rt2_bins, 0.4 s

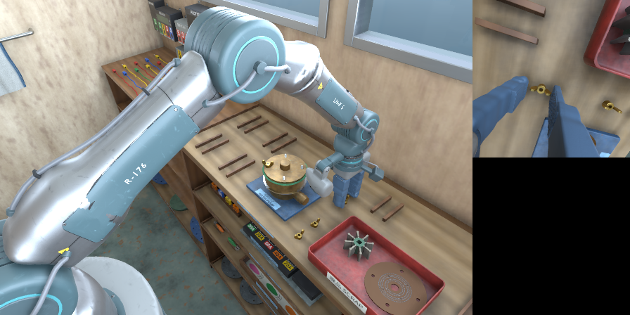R 684 -21 27, -1 0 -100, -100 1 1, 38. Base. Camera 162 -356 676, 41 65 -64, 80 -59 -8

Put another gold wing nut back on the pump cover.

0 129 128 125 128 128 128 148 128 128 128
